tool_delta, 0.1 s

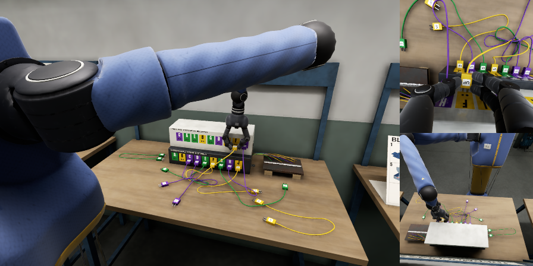R 173 495 1031, -2 100 6, -97 -3 24, 18, tips 0 -21 175, 15 21 178, -15 19 177. Base. Camera 667, -1 38 92, 100 2 0

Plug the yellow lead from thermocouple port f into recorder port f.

R495501502501501500485t500526488i500479492m500480492 B500500500
